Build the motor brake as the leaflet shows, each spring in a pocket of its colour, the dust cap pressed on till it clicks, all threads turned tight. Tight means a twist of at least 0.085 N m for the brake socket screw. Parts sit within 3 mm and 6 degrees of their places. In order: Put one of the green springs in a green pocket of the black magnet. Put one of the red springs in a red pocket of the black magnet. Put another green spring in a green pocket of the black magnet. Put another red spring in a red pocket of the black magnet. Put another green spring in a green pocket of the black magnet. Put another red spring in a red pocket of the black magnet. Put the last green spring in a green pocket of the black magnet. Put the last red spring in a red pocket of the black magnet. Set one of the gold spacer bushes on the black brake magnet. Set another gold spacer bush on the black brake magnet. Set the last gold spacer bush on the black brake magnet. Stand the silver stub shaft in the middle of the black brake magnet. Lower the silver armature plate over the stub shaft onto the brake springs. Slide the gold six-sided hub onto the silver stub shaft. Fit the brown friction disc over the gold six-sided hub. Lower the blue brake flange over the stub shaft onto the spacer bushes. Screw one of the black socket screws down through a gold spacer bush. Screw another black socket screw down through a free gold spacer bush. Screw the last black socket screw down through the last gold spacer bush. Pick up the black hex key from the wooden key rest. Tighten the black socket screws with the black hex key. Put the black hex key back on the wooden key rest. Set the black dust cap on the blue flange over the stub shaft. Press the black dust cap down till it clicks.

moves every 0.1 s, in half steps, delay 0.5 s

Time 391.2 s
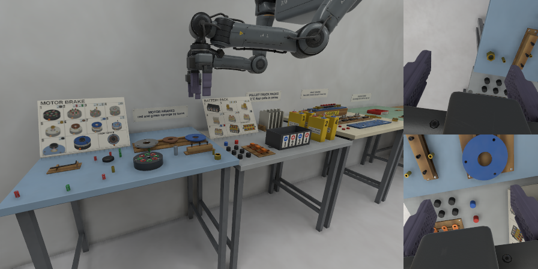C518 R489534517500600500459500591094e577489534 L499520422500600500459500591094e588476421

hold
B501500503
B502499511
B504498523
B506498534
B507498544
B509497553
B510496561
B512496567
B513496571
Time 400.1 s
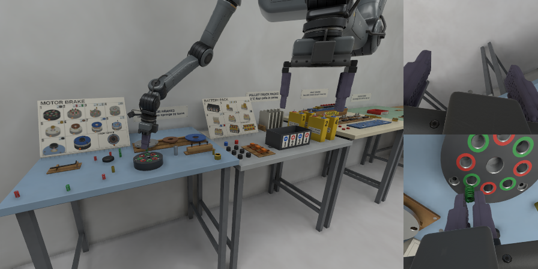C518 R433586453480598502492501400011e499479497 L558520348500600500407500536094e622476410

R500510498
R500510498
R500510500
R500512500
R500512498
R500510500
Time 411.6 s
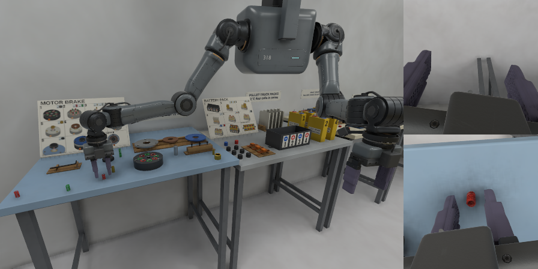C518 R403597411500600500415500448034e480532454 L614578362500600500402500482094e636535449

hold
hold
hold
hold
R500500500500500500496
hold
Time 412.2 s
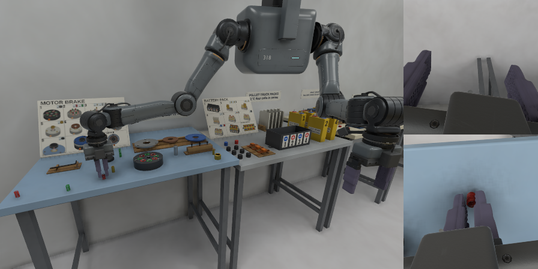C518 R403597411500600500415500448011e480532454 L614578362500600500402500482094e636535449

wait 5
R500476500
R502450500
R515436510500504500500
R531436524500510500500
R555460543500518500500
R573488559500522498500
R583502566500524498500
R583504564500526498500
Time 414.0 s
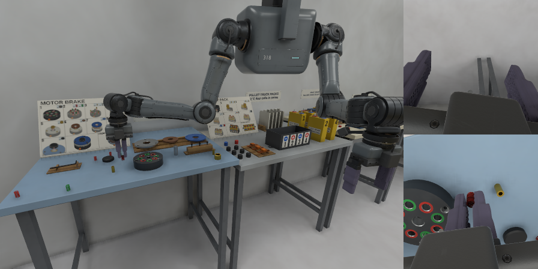C518 R424583427499600499405499468011e506543452 L614578362500600500402500482094e636534449

hold
hold
hold
hold
R500504500
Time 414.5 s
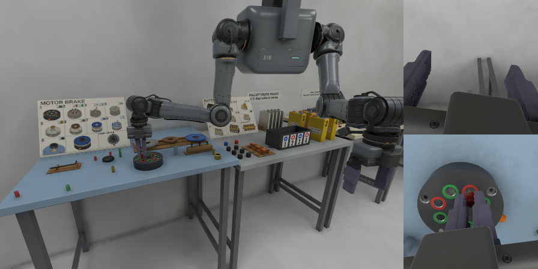C518 R435587437500600500402500479011e519546457 L614578362500600500402500482094e636535449

R500510498
R500512498
R500512500
R500510500
R500510500
R500512500
R500512500
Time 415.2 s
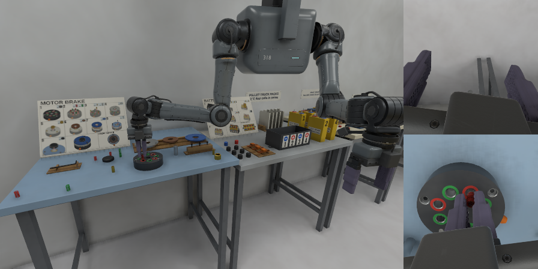C518 R435588436500600500402500479011e519546457 L614578362500600500402500482094e636535449

R500508500
R500504500
hold
hold
R500500500500502500510
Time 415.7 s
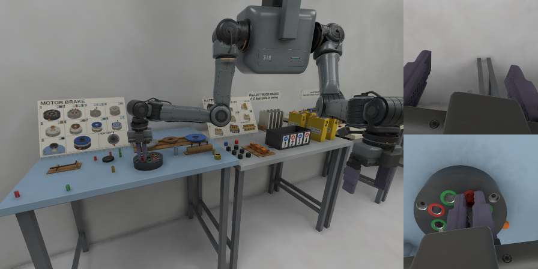C518 R435591436500600500402500479011e519547459 L614578362500600500402500482094e636535449

R500500500500502500509
R500500500500500500500
hold
R500498500
R498484502
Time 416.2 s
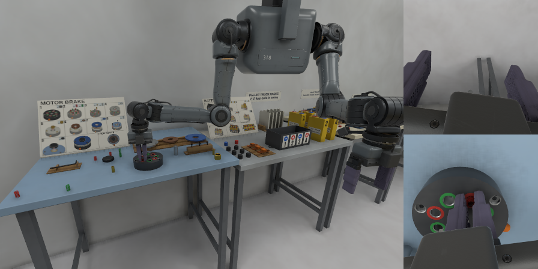C518 R435592436500600500402500480011e519547460 L614578362500600500402500482094e636535449

R491468505500502500514
R467470522500506500500
R440484543500512500500
R427496556500514500500
R427504556500514500500
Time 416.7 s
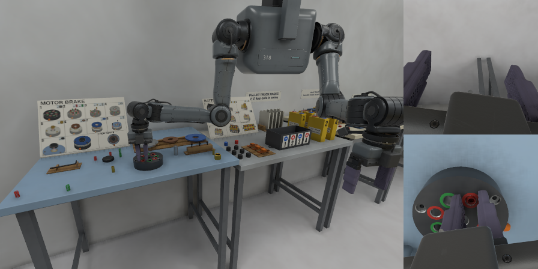C518 R435591437500600500402500480020e519547459 L614578362500600500402500482094e636535449

R427506554500514500500
R425506555500516500500
R425506555500516500500
R429506554502514502500
R442504543502512502500
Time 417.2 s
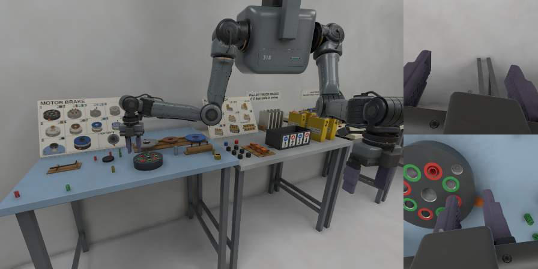C518 R420587448500600500400500490034e506545459 L613578362500600500402500482094e636535449

R460502529500508500500
R480502514500504500500
R494500503
R500500500
hold
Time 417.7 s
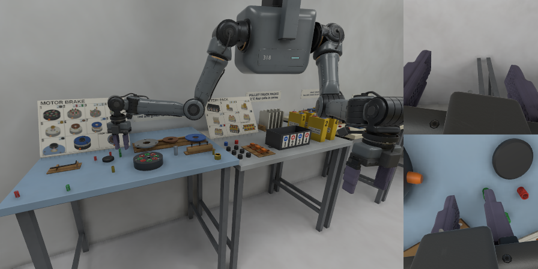C518 R400589462500600500400500504034e489539467 L613578362500600500402500482094e636535449

R500502500
R502516500
R502536500
R502540500
R502532500
R500518500
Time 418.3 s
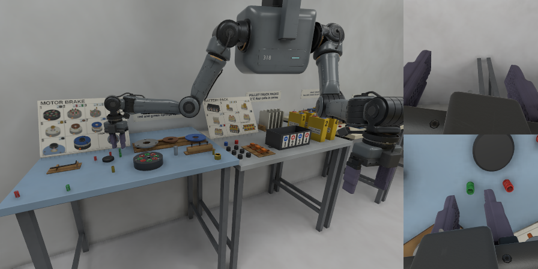C518 R398589464500600500400500506034e486538468 L614578362500600500402500482094e636535449

hold
hold
R500500500500500502474
hold
hold
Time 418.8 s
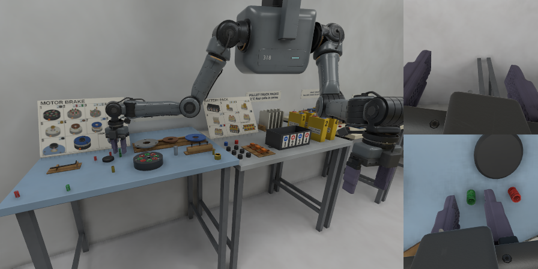C518 R398597464500600500400500506034e486538471 L614578362500600500402500482094e636535449

hold
hold
hold
hold
R500500500500500500495
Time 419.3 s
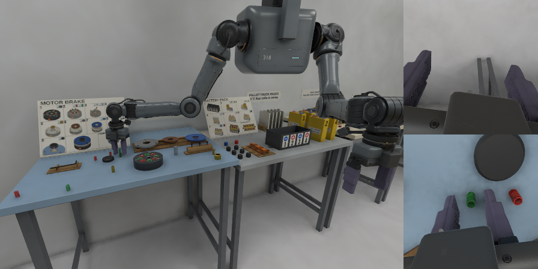C518 R398597464499600500400499506030e487539471 L614578362500600500402500482094e636535449

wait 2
R500474500
R502448498
R513432490
R529432479
R555456462
R577486447500500498500
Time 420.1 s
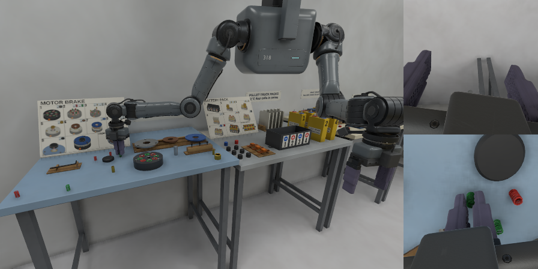C518 R398597464499600500400499506011e487539470 L614578362500600500402500482094e636535449

R588502440
R586506440
R577508443
R568510450
R548518468
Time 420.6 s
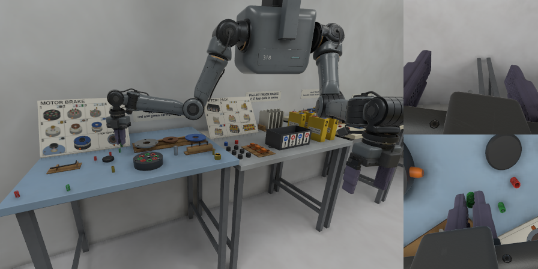C518 R407582458499600500400499506011e497542461 L613578362500600500402500482094e636535449

R526526483
R509518495
hold
hold
hold
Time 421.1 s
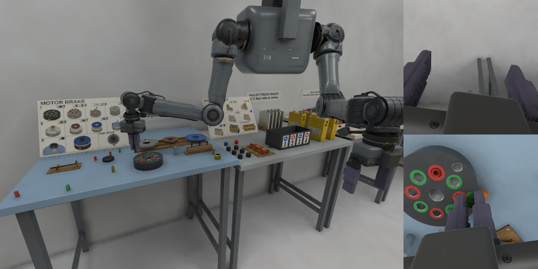C518 R428584443499600500400499506011e515546459 L614578362500600500402500482094e636534449

hold
R500504500
R500510498
R500512498
R500512500
R500510500
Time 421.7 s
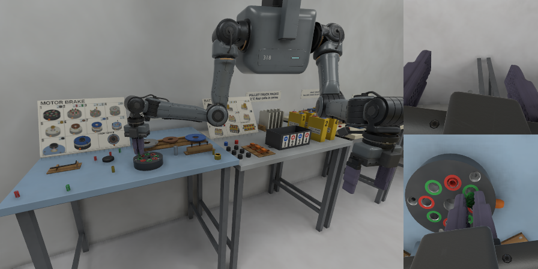C518 R430587441500600500400500506011e516546459 L614578362500600500402500482094e636535449

R500510500
R500512500
R500512500
hold
R500502500
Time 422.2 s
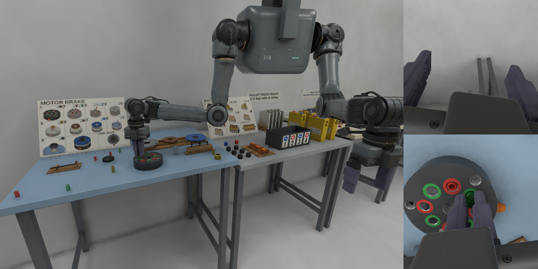C518 R430590441500600500400500506011e516547461 L614578362500600500402500482094e636535449

hold
hold
R500500500500500500510
R500500500500500500509
hold
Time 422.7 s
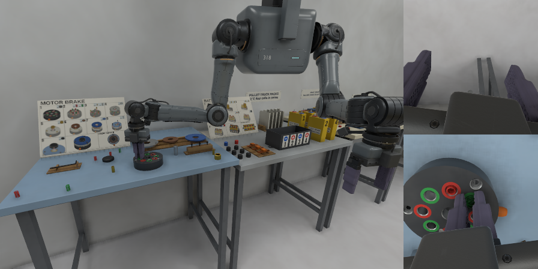C518 R430592441500600500400500506011e516547462 L614578362500600500402500482094e636535449

hold
R500498502
R496484503
R485466508500500500514
R457470521
R427486538
R412498548
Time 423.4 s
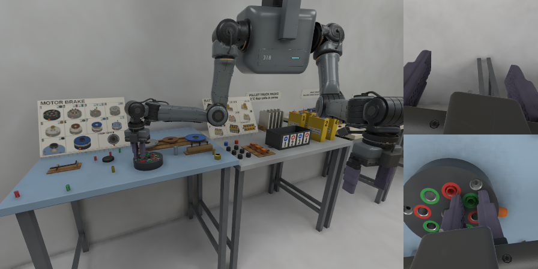C518 R430592441500600500400500506020e516547462 L614578362500600500402500482094e636535449

R409502550
R411506550
R412506548
R411506550
R414504548
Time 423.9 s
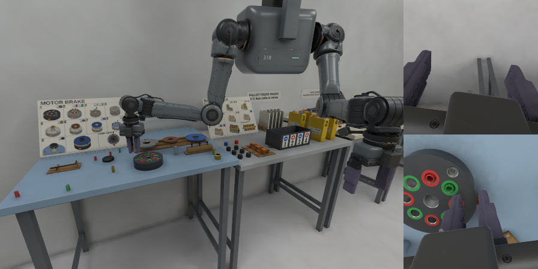C518 R419587448500600500400500506026e503544461 L614578362500600500402500482094e636535449

R429504540
R448502528
R474502515
hold
R500502500
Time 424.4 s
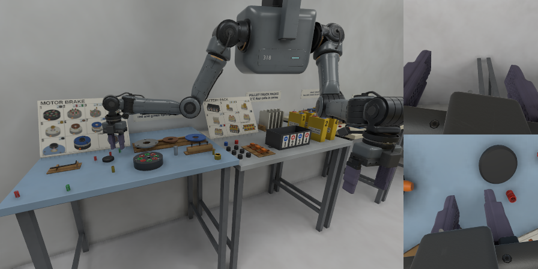C518 R394588461500600500400500506034e480535469 L614578362500600500402500482094e636535449

hold
hold
R500516500
R502538500
R502540502
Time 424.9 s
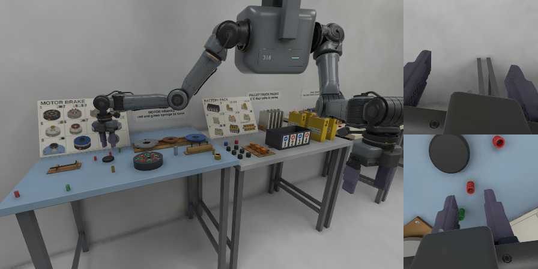C518 R384589466500600500400500506034e473530472 L614578362500600500402500482094e636535449

R500532502
R498518500500500500500
hold
hold
R500500500500500500473
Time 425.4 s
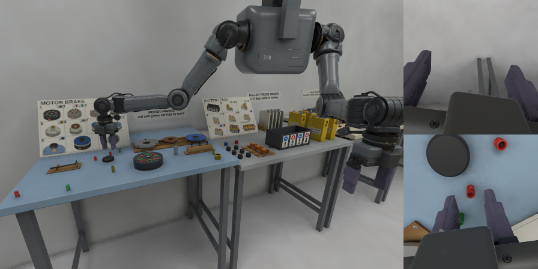C518 R384594466500600500400500506034e473530473 L614578362500600500402500482094e636535449

hold
hold
hold
hold
hold
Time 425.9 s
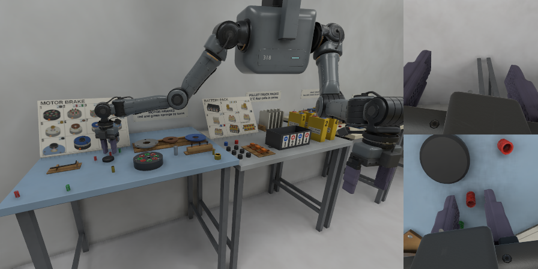C518 R384597466500600500400500506034e472529474 L614578362500600500402500482094e636535449

hold
R500500500500500500496
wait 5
R500476498
R502450498
R515432494
R532430488
R559456477
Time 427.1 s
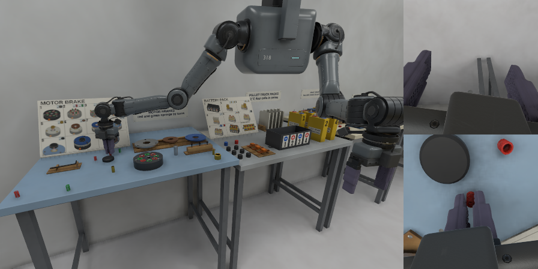C518 R384597466500600500400500506011e472529474 L614578362500600500402500482094e636535449

R585486466
R597500461
R597504461
R595504461
R595504461
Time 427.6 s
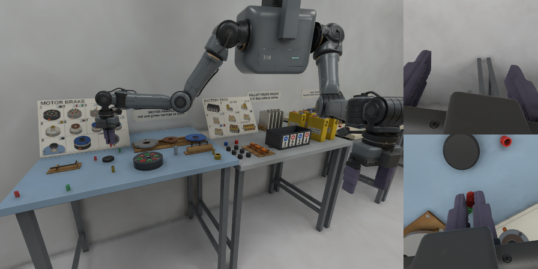C518 R391582463499600500400499506011e480535468 L613578362500600500402500482094e636535449

R589506464
R576512469e569512482
R551520480
R527524489
R510516497
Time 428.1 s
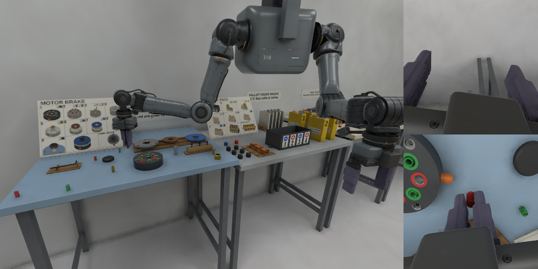C518 R418582453499600500400499506011e505544459 L614578362500600500402500482094e636535449

hold
hold
hold
hold
R500504500
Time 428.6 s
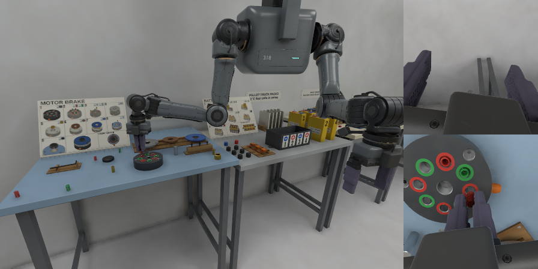C518 R430587448500600500400500506011e516546458 L614578362500600500402500482094e636535449

R498510500
R498512500
R500510500
R500510500
R500512500
R500512500
R500512500
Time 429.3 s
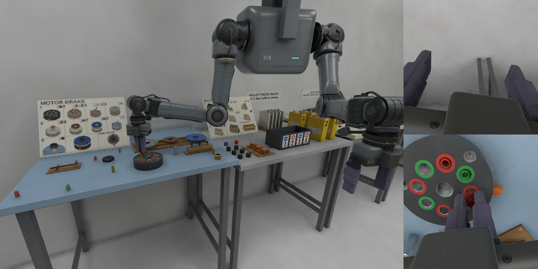C518 R430588448500600500400500506011e516547459 L614578362500600500402500482094e636535449

R500508500
R500504500
hold
hold
R500500500500500500510
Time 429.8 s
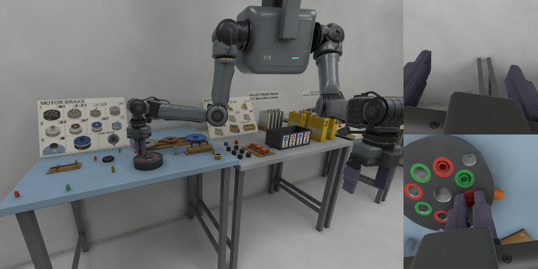C518 R430591448500600500400500506011e517547461 L614578362500600500402500482094e636535449

R500500500500500500509
hold
hold
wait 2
R500498500
R496482503
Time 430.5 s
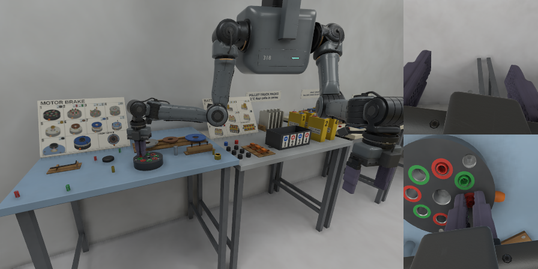C518 R430592448500600500400500506011e517547461 L614578362500600500402500482094e636535449

R489466509500500500514
R462472528
R436486547
R424496559
R422504559
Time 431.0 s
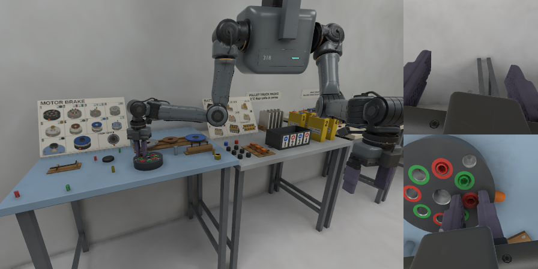C518 R430591448500600500400500506020e516547460 L614578362500600500402500482094e636535449

R425506557
R424506559
R424506559
R427504556
R442504543
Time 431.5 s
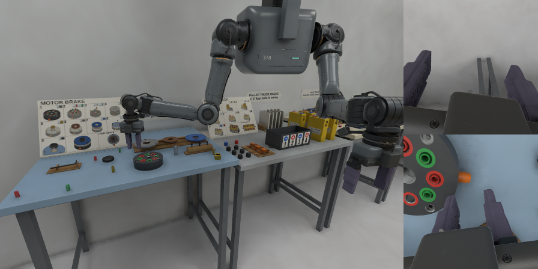C518 R416587459500600500400500506034e501544463 L613578362500600500402500482094e636535449

R460502529
R480502516 L502500498
hold
hold
hold
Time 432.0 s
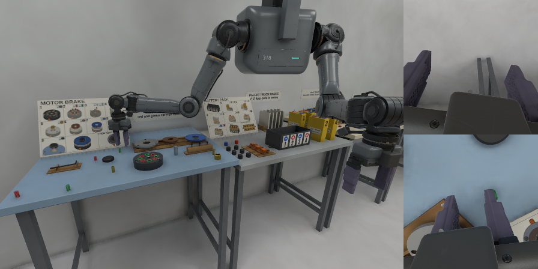C518 R395588475500600500400500506034e482536473 L614578362500600500402500482094e636535449

R500522500
R500540500
R504540502
R502530500
R500516498
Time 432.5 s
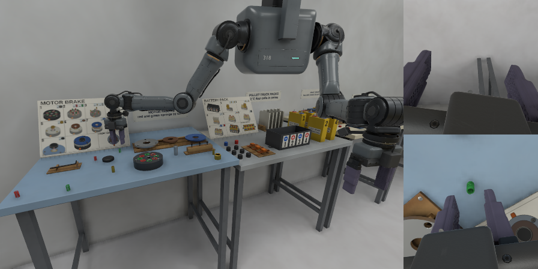C518 R391589478500600500400500506034e479535474 L614578362500600500402500482094e636535448

hold
hold
R500500500500500500473
hold
hold
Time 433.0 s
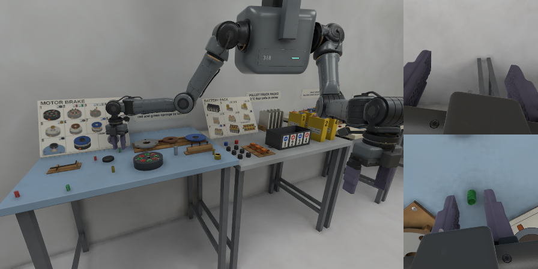C518 R391597478500600500400500506034e480535477 L614578362500600500402500482094e636535448

hold
hold
hold
hold
R500500500500500500496
hold
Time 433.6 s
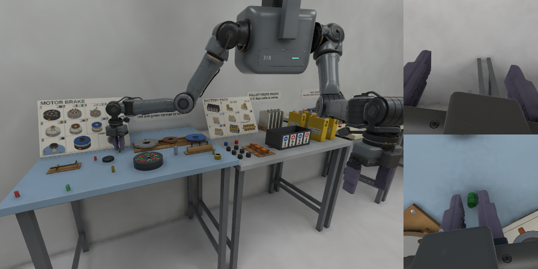C518 R391597478500600500400500506011e480535477 L614578362500600500402500482094e636535448

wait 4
R500474500
R502448500
R513432492
R530430481
R560456467
R584486456
R595502451
R595504449
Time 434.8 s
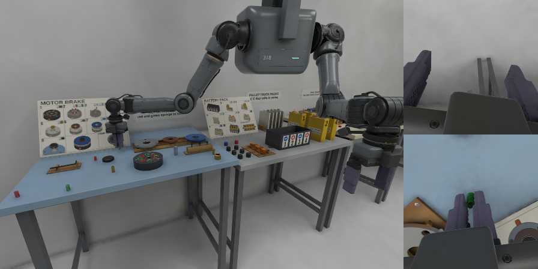C518 R392590477500600500400500506011e481536473 L614578362500600500402500482094e636535448

R593504449
R593504449
R593504451
R593504451
R586506454
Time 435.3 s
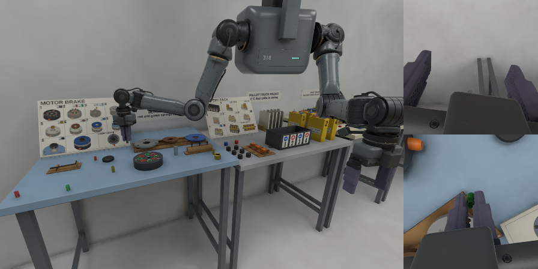C518 R411582467499600500400499506011e500544461 L614578362500600500402500482094e636535448

R573510460e572498490
R549518474
R526524485
R511518495
hold
